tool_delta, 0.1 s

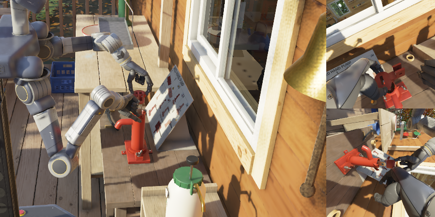R -49 860 1548, 73 67 12, -16 0 99, 16, tips 15 25 124, 15 69 125, 6 43 74, -10 40 66, -21 39 60. L -53 820 1700, 4 96 -26, -99 0 -16, 46, tips 14 -19 124, 24 -79 126, 5 -80 125, -10 -43 56, -22 -42 51. Base. Camera 1132, 3 47 88, 100 -6 0

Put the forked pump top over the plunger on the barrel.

R500500500500500500501t500499501i500500500m500500500r500500500l500500500 L499498506500504497485t505462487i498521496m500520494r500500500l500500500 B500500500
